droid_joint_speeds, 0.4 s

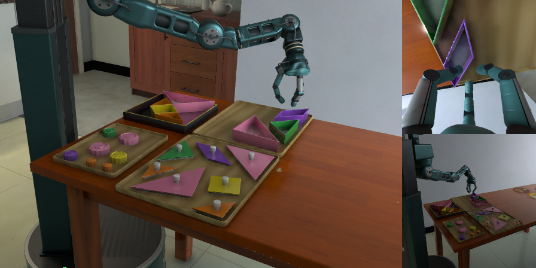R joints -3 66 38 -39 -94 -107, 683 -39 75, 0 0 -100, -24 97 0, 32, tips 0 -23 153, 22 13 152, -22 12 152. Torso joints 501. Base. Camera 285 -1364 530, 7 91 -40, 100 -6 4

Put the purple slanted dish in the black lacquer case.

[0.00, -0.02, -0.23, 0.00, 0.18, 0.17, 0.87, 0.000, 0.021, 0.000, -0.012, -0.007, 0.000, 0.012, -0.007, 0.000, 0.000, 0.000, 0.000, 0.000]
